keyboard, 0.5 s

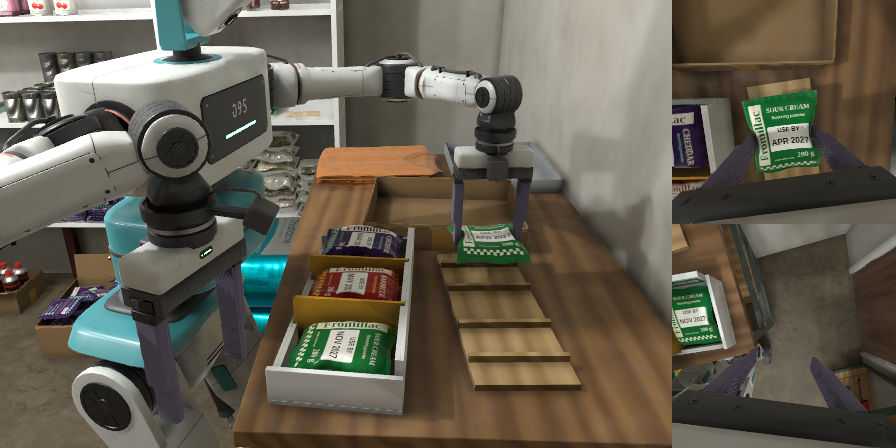R -150 392 497, 0 100 0, -44 0 -90, 97. L 265 461 969, 0 100 -1, 100 0 -3, 98. Base. Camera 560, -1 40 91, 100 3 0

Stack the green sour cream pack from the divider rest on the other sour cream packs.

L> a80 r36 s78 e28 x2
